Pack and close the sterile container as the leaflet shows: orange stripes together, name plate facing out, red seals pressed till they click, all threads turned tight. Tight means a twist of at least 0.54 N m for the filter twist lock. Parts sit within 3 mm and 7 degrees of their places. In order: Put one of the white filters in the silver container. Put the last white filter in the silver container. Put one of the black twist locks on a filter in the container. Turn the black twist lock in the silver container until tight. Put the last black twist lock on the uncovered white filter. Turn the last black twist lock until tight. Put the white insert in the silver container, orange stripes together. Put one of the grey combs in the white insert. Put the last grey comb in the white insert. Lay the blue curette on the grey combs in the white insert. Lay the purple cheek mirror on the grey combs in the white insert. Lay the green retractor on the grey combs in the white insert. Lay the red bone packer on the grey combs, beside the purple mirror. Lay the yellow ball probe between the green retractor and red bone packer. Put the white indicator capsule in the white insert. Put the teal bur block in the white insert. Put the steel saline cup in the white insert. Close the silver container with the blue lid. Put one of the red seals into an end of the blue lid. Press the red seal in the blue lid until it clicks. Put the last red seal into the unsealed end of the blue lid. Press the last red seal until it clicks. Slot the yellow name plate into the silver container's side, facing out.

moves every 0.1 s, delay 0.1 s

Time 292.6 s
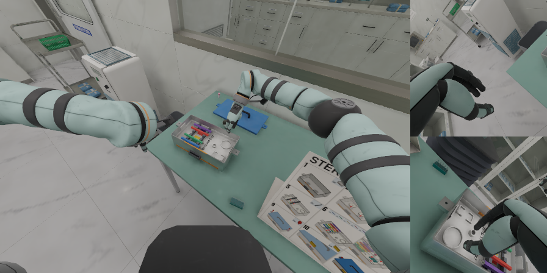C552 R528612348500600500434500424013t513521604i513557605m505536562e572555304 L449588310500600500576500435023t512479605i518443605m504443605e394532290 E500544

B472466462
B480475472
B490487484
hold
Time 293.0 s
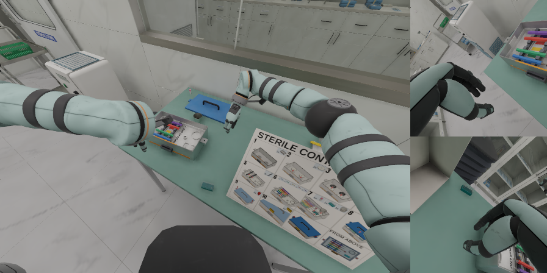C552 R527612349500600500434500424013t513521604i513557605m505536562e570555306 L448588311500600500576500435023t512479605i518443605m504443605e392533291 E500544

hold
hold
hold
hold
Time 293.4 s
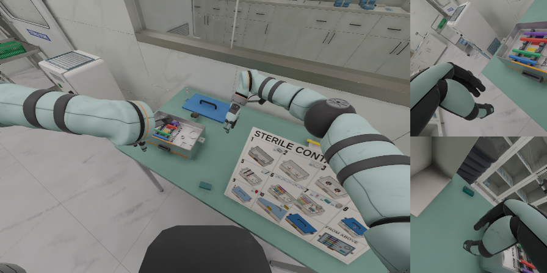C552 R528612349501600499435500424013t513521604i513557605m505536562e572555304 L449589311500600499576499435023t512479605i518443605m504443605e395533289 E500544

hold
hold
hold
hold
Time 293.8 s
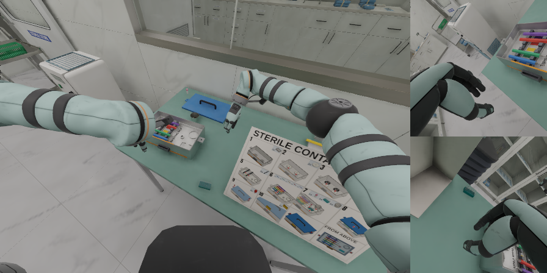C552 R528612349500600500434500424013t513521604i513557605m505536562e571555305 L449589311500600500576500435023t512479605i518443605m504443605e394533290 E500544

hold
R508499498500494500500
R517500498500487500500
R525501498500480500500
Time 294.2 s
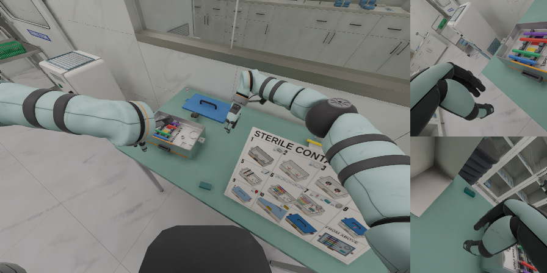C552 R529612349500600499437500422013t513521604i513557605m505536562e571555304 L449589311500600500576500435023t512479605i518443605m504443605e394533290 E500544

R531502498500474500500
R534501498500471500500
R535501498500471500500
R536502498501471499500
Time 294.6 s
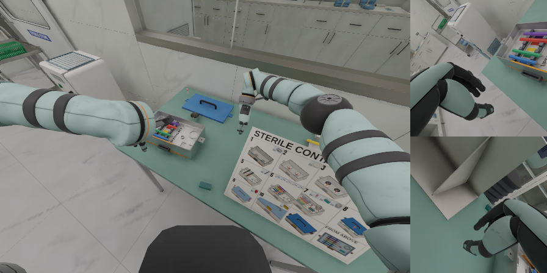C552 R542614349500600499470499405013t513521604i513557605m505536562e567553305 L449589311500600500576500435023t512479605i518443605m504443605e394533290 E500544

R536502497501470499500
R536502497500470499500
R536502497500470499500
R536502498500470500500
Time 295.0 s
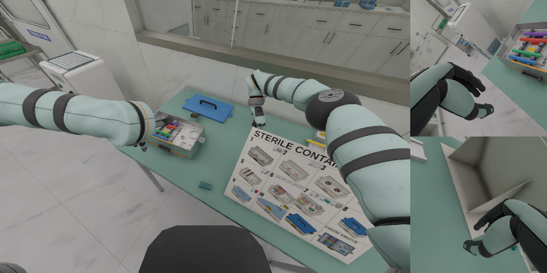C552 R558615349500600500514500401013t513521604i513557605m505536562e569549305 L449589311500600500576500435023t512479605i518443605m504443605e394533290 E500544

R536502498500471500500
R536502498500471499500
R535502498500471500500
R534502499500471500500
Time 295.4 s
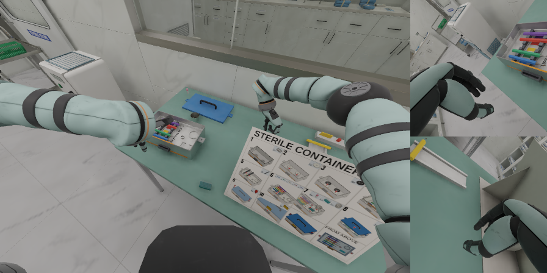C552 R574617348500600500556500417013t513521604i513557605m505536562e578544303 L449589311500600500576500435023t512479605i518443605m504443605e394533290 E500544

R535502499501470500500
R535502498501470500500
R535502498500471500500
R535501499500472499500
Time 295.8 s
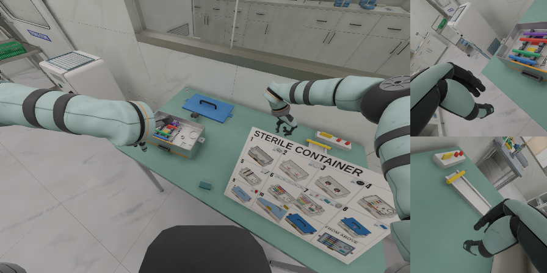C552 R589619348500600500587500451013t513521604i513557605m505536562e590539298 L449589311500600500576500435023t512479605i518443605m504443605e394533290 E500544

R535501499501471500500
R535502499501471500500
R534502499500471500500
R534502499500471500500
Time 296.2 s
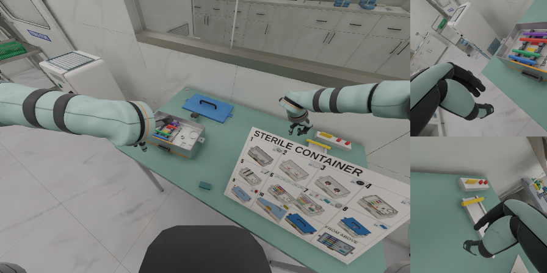C552 R605620348500600500600500494013t513521604i513557605m505536562e602535290 L449589311500600500576500435023t512479605i518443605m504443605e394533290 E500544

R535502499501471500500
R535502499501471500500
R535502499500471500500
R535504499500471500500
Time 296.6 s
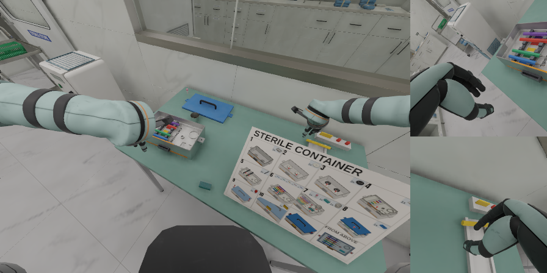C552 R620622348500600500592500539013t513521604i513557605m505536562e614534279 L449589311500600500576500435023t512479605i518443605m504443605e394533290 E500544

R535506499501471500500
R533510499501472500500
R530513499501474501500
R522515500501482501500
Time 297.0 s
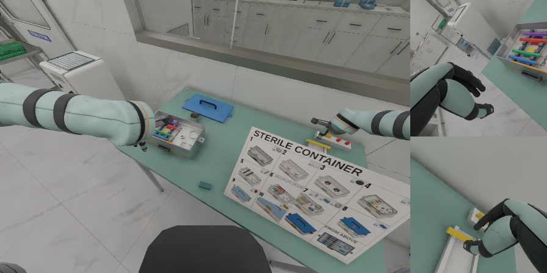C552 R636626348500600499566500575013t513521604i512557605m505536562e621538270 L449589311500600500576500435023t512479605i518443605m504443605e394533290 E500544

R514516500501490500500
R505510500501495499500
hold
hold
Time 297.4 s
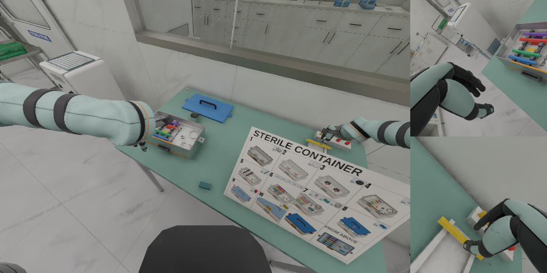C552 R642633348500600500550500586013t513521604i512557605m505536562e622543270 L449589311500600500576500435023t512479605i518443605m504443605e394533290 E500544

hold
hold
hold
hold
R498498498
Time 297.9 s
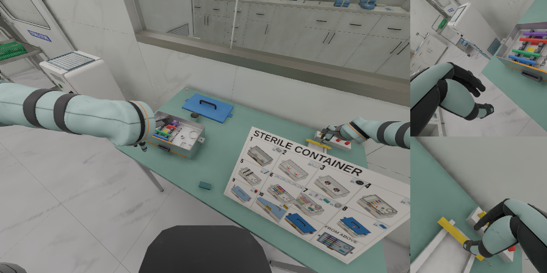C552 R642633348500600500550500586013t513521604i512557605m505536562e622543270 L449589311500600500576500435023t512479605i518443605m504443605e394533290 E500544

hold
hold
hold
R499505499
R498512499499500501500
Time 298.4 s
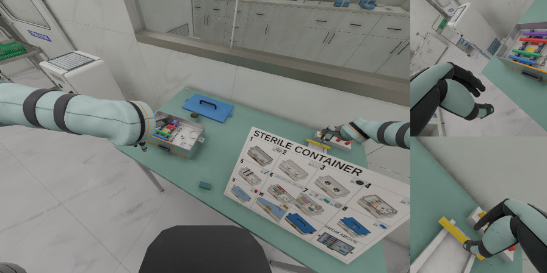C552 R642633348500600500551500586013t513521604i512557605m505536562e622543270 L449589311500600500576500435023t512479605i518443605m504443605e394533290 E500544

R498512500
R499509500
R499507499
R499505498
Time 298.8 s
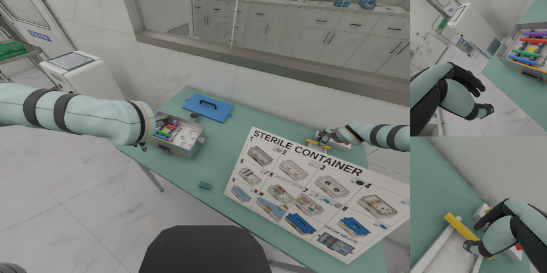C552 R642638348499600499551501586013t513521604i512557605m505536562e621547272 L449589311500600500576500435023t512479605i518443605m504443605e394533290 E500544

R499502498
hold
hold
Rt500502500i500498500
Rt500505500i500495500
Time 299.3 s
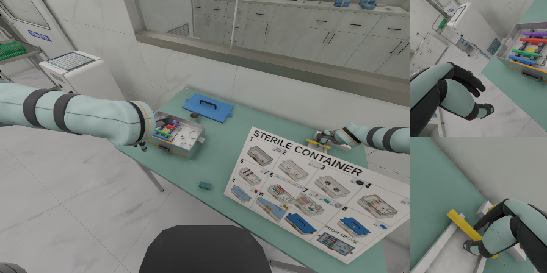C552 R642640348499600499550501586013t513521604i513557605m505536562e620548273 L449589311500600500576500435023t512479605i518443605m504443605e394533290 E500544

hold
Rt500504500i501495500
Rt500504500i501495500
Rt500504500i501495500
